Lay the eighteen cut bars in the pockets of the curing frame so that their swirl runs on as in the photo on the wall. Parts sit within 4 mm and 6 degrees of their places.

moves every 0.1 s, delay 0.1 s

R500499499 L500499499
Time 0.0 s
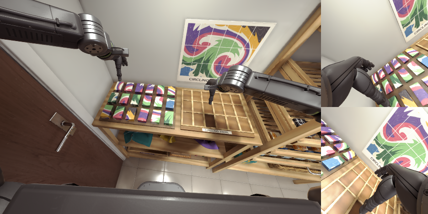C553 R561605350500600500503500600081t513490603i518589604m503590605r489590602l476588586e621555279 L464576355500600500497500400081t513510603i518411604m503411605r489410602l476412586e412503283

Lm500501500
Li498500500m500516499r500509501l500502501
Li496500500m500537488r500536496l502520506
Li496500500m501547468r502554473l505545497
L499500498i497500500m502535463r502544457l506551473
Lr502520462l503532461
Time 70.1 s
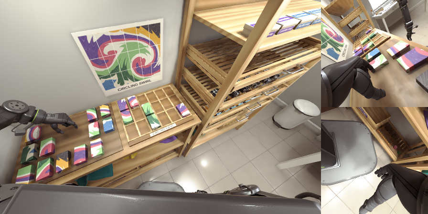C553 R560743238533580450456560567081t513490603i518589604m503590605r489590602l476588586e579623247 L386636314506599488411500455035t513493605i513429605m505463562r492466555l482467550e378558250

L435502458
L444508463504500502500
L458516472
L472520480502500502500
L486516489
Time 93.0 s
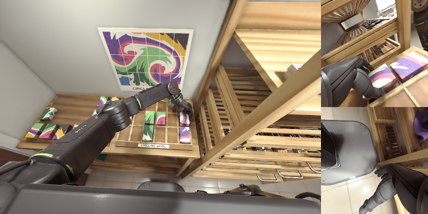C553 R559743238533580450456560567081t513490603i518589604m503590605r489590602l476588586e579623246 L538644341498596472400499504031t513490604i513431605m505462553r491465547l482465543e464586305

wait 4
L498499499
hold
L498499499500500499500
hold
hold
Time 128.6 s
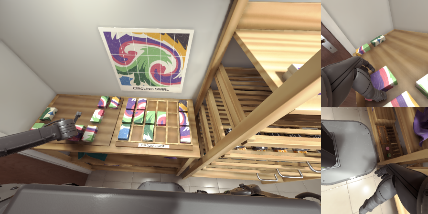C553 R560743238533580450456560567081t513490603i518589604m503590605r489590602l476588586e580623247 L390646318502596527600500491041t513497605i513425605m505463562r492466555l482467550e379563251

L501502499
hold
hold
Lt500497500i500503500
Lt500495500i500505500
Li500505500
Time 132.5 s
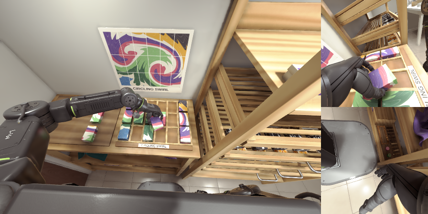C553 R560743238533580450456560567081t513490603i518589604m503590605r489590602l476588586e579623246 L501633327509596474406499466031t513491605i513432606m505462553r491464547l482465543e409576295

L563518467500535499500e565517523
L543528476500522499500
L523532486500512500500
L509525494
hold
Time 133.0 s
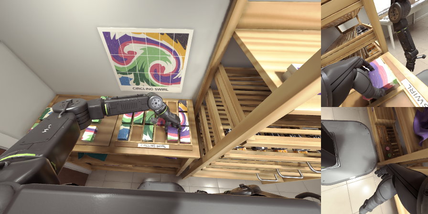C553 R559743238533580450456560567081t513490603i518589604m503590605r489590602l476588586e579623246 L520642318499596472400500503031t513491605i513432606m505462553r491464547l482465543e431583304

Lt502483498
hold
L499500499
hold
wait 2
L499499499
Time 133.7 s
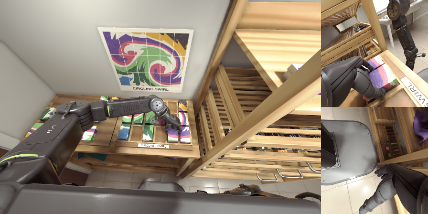C553 R560743238533580450456560567081t513490603i518589604m503590605r489590602l476588586e579623246 L521644318499596472400500504031t513491605i513433606m505462553r491464547l482465543e433585304

hold
L499499499
hold
L499499499
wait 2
L500499499501500500500
L500500499
L500501499502500499500
L500503498
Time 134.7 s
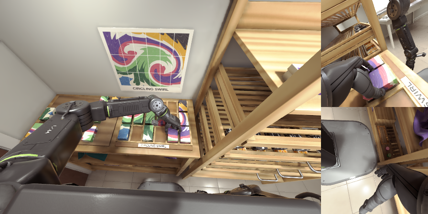C553 R560743238533580450456560567081t513490603i518589604m503590605r489590602l476588586e579623246 L521644318499596473400500504031t513491605i513433606m505462553r491464547l482465543e432585304

L500505498
L500506499
L500506499
hold
L499502499
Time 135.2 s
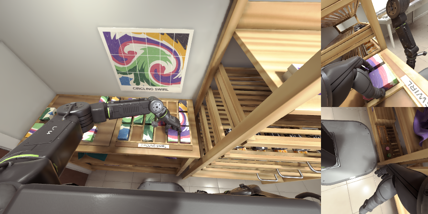C553 R560743238533580450456560567081t513490603i518589604m503590605r489590602l476588586e579623246 L521646317499597474400500504031t513491605i513433606m505462553r491464547l482465543e432586303

hold
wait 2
Lt501485498i500514498
Lt501493500i500506500
Lt500501500i501500500
Li501499500
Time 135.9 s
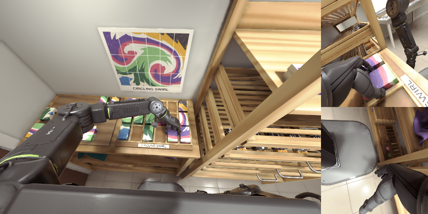C553 R560743238533580450456560567081t513490603i518589604m503590605r489590602l476588586e579623246 L521647318499597474400500504033t513492605i513431606m505462553r491464547l482465543e432587303

Lt500502500i500499500
L499489499500499501500i500499500
L496473500500497501500t500501500i500499500
L482460504501489500500
L463453509502478500500
L444456513503466500500t500499500i500499500m500501503r500501502l500500501
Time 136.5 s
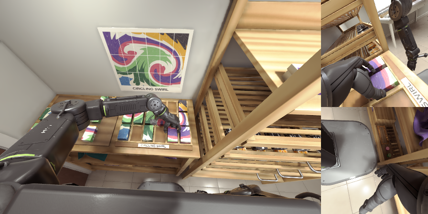C553 R559743238533580450456560567081t513490603i518589604m503590605r489590602l476588586e579623246 L518639318500597474400500498035t513494605i513430606m505462553r491464547l482465543e429584303

L433463515503456501500m500500505r500502505l501502504e425469470
L429471515503450501500t499499500m500500505r500502504l500501503
L430477515503447501500i499500500m500500505r500501506l501502504
L434481514502446501500m500501504l500500503
L437485514502446501500m500501503r500499503
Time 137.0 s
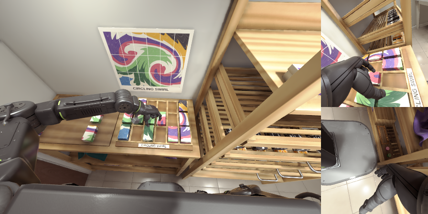C553 R560743238533580450456560567081t513490603i518589604m503590605r489590602l476588586e579623246 L494627324512598483419500442034t513493605i513429606m505463559r491467553l482467547e404573292

L439488514502446502500m500500502r500500501l500500501
L440491514502445503500r500500501l500500501
L441494514502445503500
L442496513501445503500
L442499513501445503500e493498488
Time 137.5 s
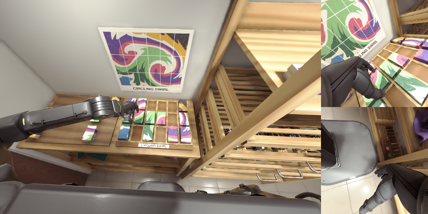C553 R560743238533580450456560567081t513490603i518589604m503590605r489590602l476588586e579623247 L470623330517598496477500403034t513493605i512429606m505463562r491466555l482466549e390571277

L443502513500445504500
L447504513500449504500e500498501
L454506511499454503500e502481513
L459506510499460503500e504459524
L456508510498459503500e510442534
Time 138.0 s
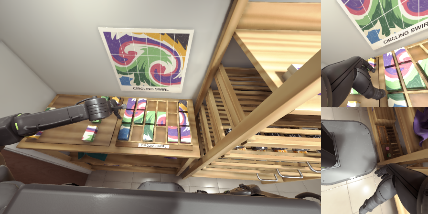C553 R560743238533580450456560567081t513490603i518589604m503590605r489590602l476588586e579623247 L450624335514599506543500410034t513493605i512429606m505463562r491466555l482466549e388570274

L448510513498454504500e515437537
Re500500500 L437513515497449504500e519445533
L430515517497446504500e521460528
L428519517497447504500e517480521
L431524517497452503500e515496518
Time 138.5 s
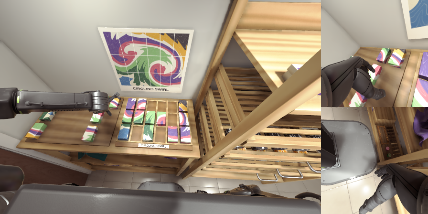C553 R560743238533580450456560567081t513490603i518589604m503590605r489590602l476588586e579623246 L428629340507599509587498451034t513493605i512429606m505463562r491466555l482466549e392550285

L443528514497461503500e514509514
L459532510498473502500e512515513
L475527505499484501500
L488518502499492501500
hold
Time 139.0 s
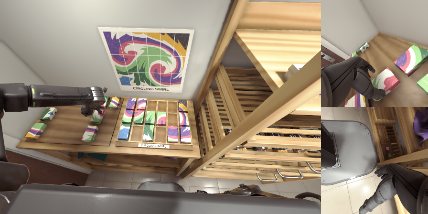C553 R560743238533580450456560567081t513490603i518589604m503590605r489590602l476588586e580623246 L410640344501600507600500493034t513493605i512429606m505463562r491466555l482466549e397551291

hold
hold
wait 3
L502499499
hold
hold
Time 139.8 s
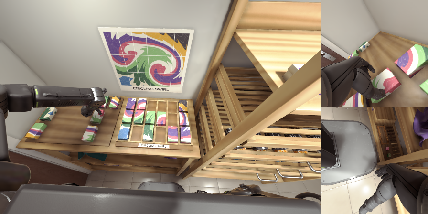C553 R560743238533580450456560567081t513490603i518589604m503590605r489590602l476588586e580623246 L409641345500600507600500494034t513493605i512429606m505463562r491466555l482466549e398552292

hold
L501500499t500502500i500498500
L502506499t500504500i500495500
L503512498
L503517498
L502518499
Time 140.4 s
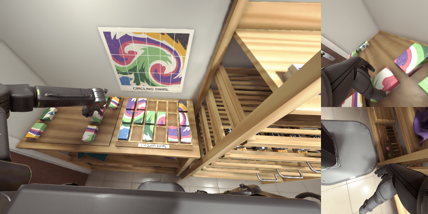C553 R560743238533580450456560567081t513490603i518589604m503590605r489590602l476588586e580623246 L410643345500600507600500494039t512496605i512425606m505463562r491466555l482466549e398553292

L501514499
L501507499501500500500
hold
hold
hold
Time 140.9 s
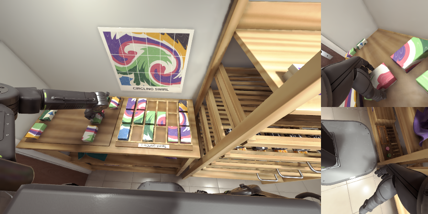C553 R560743238533580450456560567081t513490603i518589604m503590605r489590602l476588586e580623246 L410648345500600507600500494040t512497605i512424606m505463562r491466555l482466549e400556293

Lt500498500i500501500l501501501
Lt500496500i500503500
hold
Lt500497500i500503500
Lt500497500i500503500
Li500503500
Lt500497500i500504500
Lt500497500
Lt500499500i500501500
Lt501493500i501506500m500500499r500500499l500500499
Lt501487499i501512499m500500497r500500497l500500498
Lt501485498i501514498l501500498
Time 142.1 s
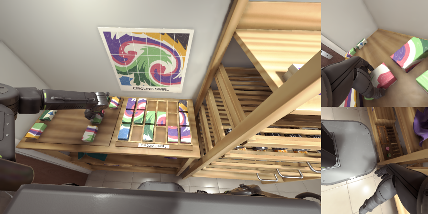C553 R560743238533580450456560567081t513490603i518589604m503590605r489590602l476588586e580623246 L410648345500600507600500494031t513490605i513430606m505463562r491466555l482467550e400556293

L500497499t501484498i501516498m500500497l501500498
L500484499m500500497r500500498l501500498
L502468499500501500500r500500498e493483495
L514453498500508500500m500500497r500500498l500500498e491474492
L529445498500517500500e493467493
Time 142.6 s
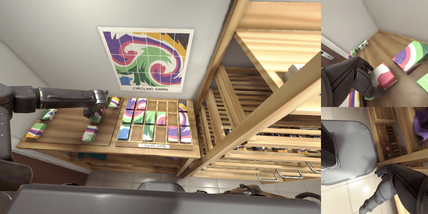C553 R560743238533580450456560567081t513490603i518589604m503590605r489590602l476588586e580623246 L410643344500600507600500494030t513489605i512431605m505463557r492467552l483467547e399554292

L548449497500530500500m500500498r500500498l500500498e498468497
L561458497500541500500m500500498r500500498e503473501
L567469496499548500500e505478503
L568476496499551500500
L566481496500552500500m500499499r500499499l500499499
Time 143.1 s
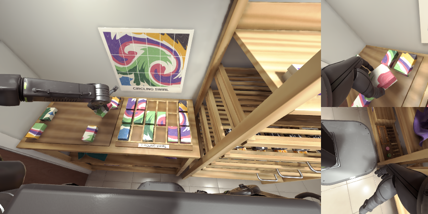C553 R560743238533580450456560567081t513490603i518589604m503590605r489590602l476588586e579623246 L429626344503600506587500451030t513489605i512431605m505463554r492467549l482467544e397543291

L564484496500553500500
L561487496500553500500e500503500
L560490496500554499500e496514497
L559493496500554499500r500499499l500499499e495518497
L557495497500554499500e501511502
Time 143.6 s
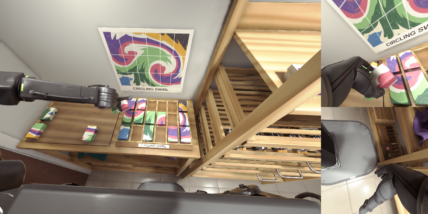C553 R560743238533580450456560567081t513490603i518589604m503590605r489590602l476588586e579623246 L453621343506600502535500406030t513489605i512431605m505462553r492466548l482466543e398541292

L557497497500553499500e508503508
L557499497500553499500
L558502497500553499500e519500517
L559504497500554499500t500484497r500499499
L559507497500554499500e532498525
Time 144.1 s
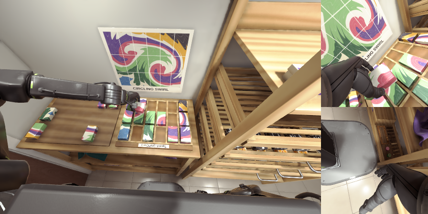C553 R560743238533580450456560567081t513490603i518589604m503590605r489590602l476588586e579623246 L475621343505600497466499406030t513489605i512431605m505462553r492465547l482465543e401543295

L561509497500554498500e539502528
L563512497500553498500e545508529
L566515498501552498500e549521529
L570518498501552498500e553537527
L573522498501551498500e559553523
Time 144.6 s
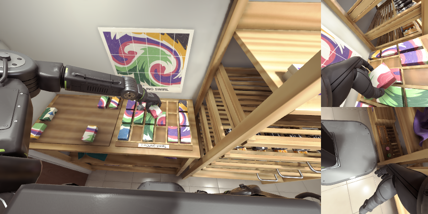C553 R560743238533580450456560567081t513490603i518589604m503590605r489590602l476588586e579623246 L498626342501600493413497451030t512489604i512431605m505462553r492464547l482465543e416544306

L569530496500545497500e561560517
L559537495499537497500e559559509
L540541495499524497500e546551502
L523540496e532539498
L509529497
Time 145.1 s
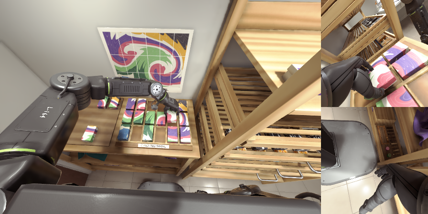C553 R559743238533580450456560567081t513490603i518589604m503590605r489590602l476588586e579623246 L520638341499600493400499501030t512489604i512431605m505462553r492464547l482465543e437564312

hold
hold
hold
L500500499
hold
hold
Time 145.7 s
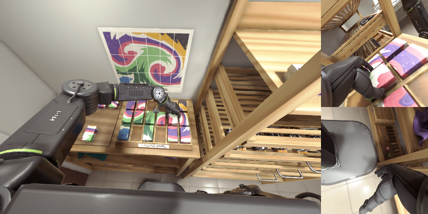C553 R560743238533580450456560567081t513490603i518589604m503590605r489590602l476588586e579623246 L522644341499600493400500503030t512489604i512431605m505462553r492464547l482465543e442570312

L499500498
L498502498
L498504498
L498505499
L499506499
L499506499
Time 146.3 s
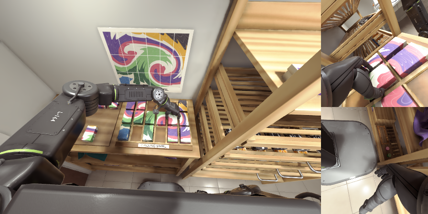C553 R560743238533580450456560567081t513490603i518589604m503590605r489590602l476588586e579623246 L521646341499600493400500503030t512489604i512431605m505462553r492464547l482465543e441571312

L500504499
hold
L500501499
hold
hold
L500499499
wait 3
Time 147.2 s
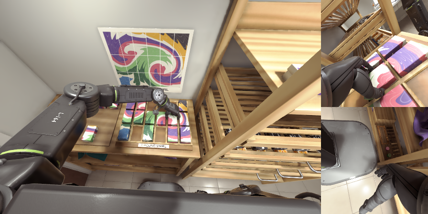C553 R560743238533580450456560567081t513490603i518589604m503590605r489590602l476588586e579623246 L521647341500600493400500503030t512489604i512431605m505462553r492464547l482465543e442572311

hold
Lt502484498
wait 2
Lt501486498i501514498
Lt501494500i501506500
Lt500501500i500499500
hold
Lt500501500i500498500
Lt500501500i500498500
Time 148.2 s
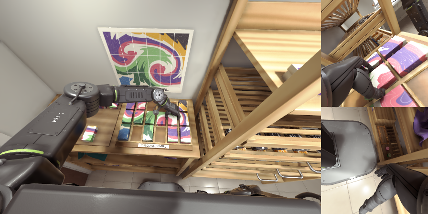C553 R560743238533580450456560567081t513490603i518589604m503590605r489590602l476588586e579623246 L521647341500600493400500503033t512491604i512430605m505462553r492464547l482465543e442572311

hold
L498489499500499500500t500501500
L495476500500497500500
L480467505499488500500t500501500
L460467512497475500500e457464498
L442475517496463499500t500501500i500501500m500501503r500501502l500501502e447461493
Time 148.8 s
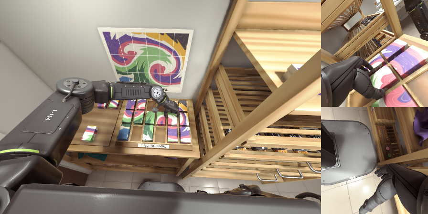C553 R559743238533580450456560567081t513490603i518589604m503590605r489590602l476588586e579623246 L518640342500600493400500497035t512492604i512428605m505462553r492464547l482465543e439568312

L432485519495454498500m500501506r500502505l500501504e448458490
L430493519495450498500m500502506r500501504l500501503e451463485
L433497518495447497500m500500505l501502503e453480481
L437498516496447497500m500500504r500500502l501501504e450498474
L439499515497446496500
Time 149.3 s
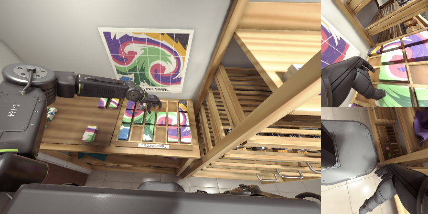C553 R560743238533580450456560567081t513490603i518589604m503590605r489590602l476588586e579623246 L494636349507599489420499440034t512493604i512428605m505464560r492466551l482467547e420554308

L440498516498446496500
L441499517499445496500r500500502
L441499517500445496500
L442499516500445496500e477517476
L442499515501445496500r500500502
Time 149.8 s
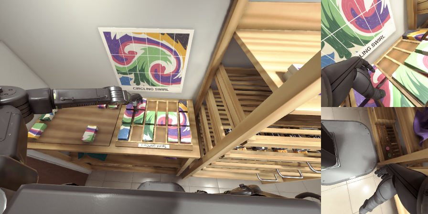C553 R560743238533580450456560567081t513490603i518589604m503590605r489590602l476588586e580623246 L471636355519598495479499402034t512493604i512428605m505464562r492466554l482467550e403561295

L443499515501445496500
L443499514502445497500
L443500514502445497500e498509495
L442500514503445497500e501503500
L442500515503446497500e504501504
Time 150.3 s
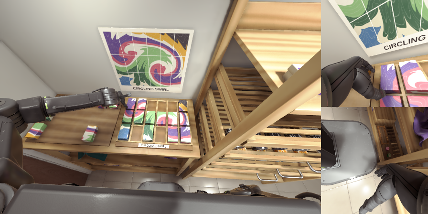C553 R560743238533580450456560567081t513490603i518589604m503590605r489590602l476588586e579623246 L449636361522597512549499413035t512493604i512428605m505464562r492466556l482467550e397566289

L440500515504446498500e507504506
L437500516504446498500e509505508
L436502516504448499500
L436505516504451499500
L446512513503460500500e517505515
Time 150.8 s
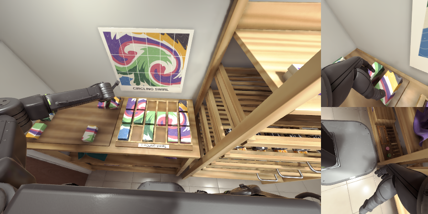C553 R560743238533580450456560567081t513490603i518589604m503590605r489590602l476588586e579623246 L424636368511595529594500466035t512493604i512428605m505464562r492466556l482467550e399567290

L459520510503471500500e517506514
L476519506502482500500
L488513503
hold
hold
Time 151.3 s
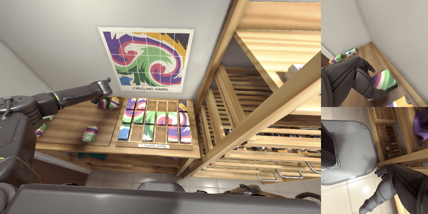C553 R560743238533580450456560567081t513490603i518589604m503590605r489590602l476588586e580623246 L411642371501594534600500498035t512493604i512428605m505464562r492466556l482467550e404569294

hold
hold
L501505499500501501500t500504500i500496500
L502511499500502501500
L502516499
L501517499
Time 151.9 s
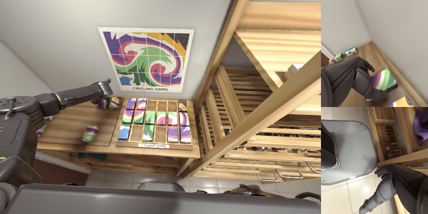C553 R560743238533580450456560567081t513490603i518589604m503590605r489590602l476588586e580623246 L411643372500594534600500498039t512496605i512426605m505464562r492466556l482467550e405570294

L500513499
hold
hold
L501500499
hold
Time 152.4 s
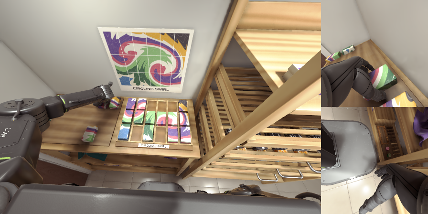C553 R560743238533580450456560567081t513490603i518589604m503590605r489590602l476588586e580623246 L411648371500594534600501497040t512497604i512425605m505464562r492466556l482467550e406573295

hold
Lt500495500i500504500
hold
Li500504500
Lt500496500i500505500
hold
Lt500497500i500501500
Lt501496500i501505500r500500499
Lt501490499i501511499m500500498r500500498l500500498
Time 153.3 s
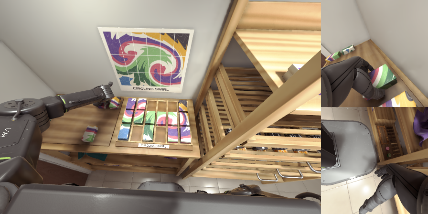C553 R560743238533580450456560567081t513490603i518589604m503590605r489590602l476588586e580623246 L411648372500594534600501497031t512491605i512431605m505464562r492466555l482467549e406573295

Lt501486498i502516498m500500497r500500497
Ll501500498
L501490499t501484498i502517498m500500497r500500498l501500498
L501475500r500500498
L507459496500504499500i501516498m500500497r499500498l500500498e484478494
L517446489500512499500e476471488
L531445480500524500500t501483498m500500497r500500498l500500498e471463483
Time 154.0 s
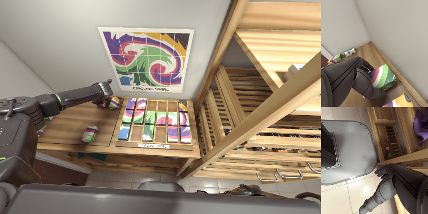C553 R560743238533580450456560567081t513490603i518589604m503590605r489590602l476588586e580623246 L412641371501594534600500495030t512490604i513432605m505463557r492466551l483467546e404570294

L544452472500536500500e470467478
L552463467500546500500e471474474
L555473465499551500500t501484498m500499498r500499498l500499499e473480472
L554479466499553500500e476487472
L553483468499554500500
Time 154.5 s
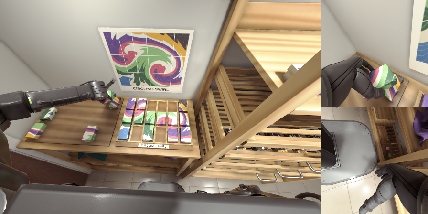C553 R560743238533580450456560567081t513490603i518589604m503590605r489590602l476588586e579623246 L429626362517594529585500447030t512490604i513432605m505463553r492466549l482467544e393559286

L551486470500554499500
L550488471500554499500
L549490472500554499500r499499499l500499499
L548493473500554499500
L548495473500554499500e500490501
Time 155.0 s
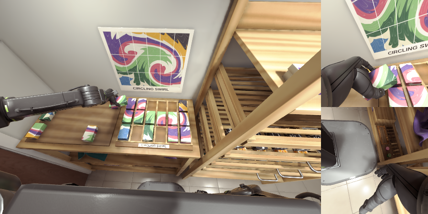C553 R560743238533580450456560567081t513490603i518589604m503590605r489590602l476588586e580623246 L449621350532594510530500405031t512490604i513432605m505462553r492465548l482466543e387556277

L548497474501554499500e505486510
L548500474501554499500
L549502474501554499500
L550505474500554499500
L551507474500553499500
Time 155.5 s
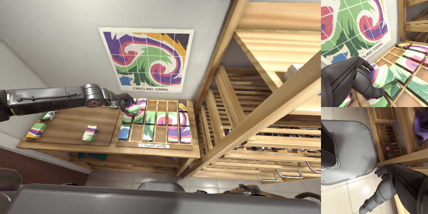C553 R560743238533580450456560567081t513490603i518589604m503590605r489590602l476588586e579623246 L467621340530594486460499408031t512490604i513432605m505462553r491465547l482465543e389552281

L553509473500553499500
L555512470500553498500
L559515467500554498500
L562519465500554498500
L561526465500550498500
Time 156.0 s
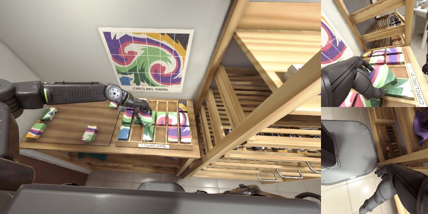C553 R560743238533580450456560567081t513490603i518589604m503590605r489590602l476588586e579623246 L487626329513594469410498456031t512490604i513432605m505462553r491465547l482465543e401555295

L555534467500543498500e560536531
L542540474500531499500
L526541483500519499500
L512534491
L504521496
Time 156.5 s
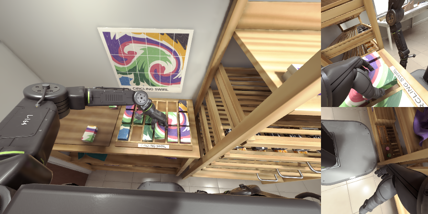C553 R559743238533580450456560567081t513490603i518589604m503590605r489590602l476588586e579623246 L504640319499594465400500503031t512490604i513432605m505462553r491465547l482465543e420568306

hold
L500503499
hold
hold
Lt502483498r500499500
hold
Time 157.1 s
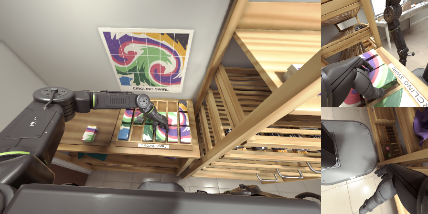C553 R560743238533580450456560567081t513490603i518589604m503590605r489590602l476588586e579623246 L505644318499594465400500504031t512490604i513432605m505462553r491465547l482465543e423572306

hold
L499499499
hold
L499499499
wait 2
L499499499
L499500499501500500500
L498502499
L499504499
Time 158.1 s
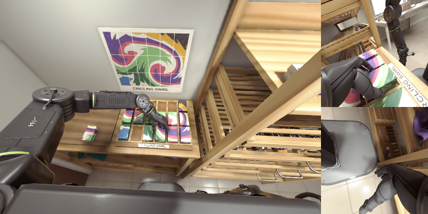C553 R560743238533580450456560567081t513490603i518589604m503590605r489590602l476588586e579623246 L504644318499594466400500504031t513490604i513432605m505462553r491464547l482465543e423572306

L499506499501500500500
L500506499
L500506499
hold
hold
